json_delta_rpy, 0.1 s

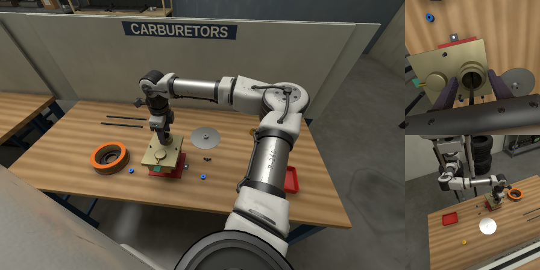R 586 367 154, 0 1 -100, 94 33 0, 58. Base. Head 26 47. Camera 242 35 639, 61 30 -73, 44 -90 0

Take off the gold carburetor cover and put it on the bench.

{"arm": {"position": {"x": 0.2, "y": -0.4, "z": -0.2}, "rotation": {"roll": -0.1, "pitch": 0.1, "yaw": 0.0}, "grip": 0.17}}
